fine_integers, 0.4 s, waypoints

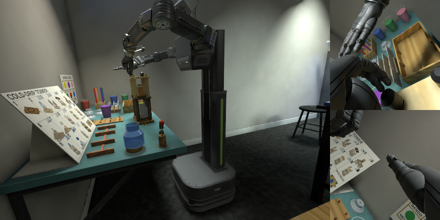R 526 -197 1035, 41 23 -88, 77 43 47, 25, tips 47 88 62, 23 121 81, 4 129 86, -15 122 82, -33 103 71. L 489 -41 1059, 1 -1 -100, -24 97 -2, 38, tips 12 -14 104, 20 -64 105, 5 -64 105, -8 -34 53, -18 -33 49. Base. Camera 569 1002 1032, -27 -93 -24, -95 29 -7
52564,-19737,103501,14319,24427,6051,2484,4702,8750,6201,2291,12108,8106,395,12882,8561,-1454,12191,8166,-3329,10296,7109,48906,-4071,105937,-3868,31101,-241,3756,1201,-1408,10409,2039,-6441,10483,498,-6407,10477,-806,-3411,5340,-1775,-3308,4919,0,0,0

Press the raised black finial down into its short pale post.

51686,-15076,103533,12825,25509,6336,2489,4705,8743,6269,2309,12224,8013,395,12929,8524,-1447,12193,8163,-3326,10298,7105,47385,-123,111587,-3867,31100,-233,3765,1215,-1366,10411,2036,-6448,10480,495,-6414,10473,-805,-3409,5510,-1763,-3310,4999,1,20,2
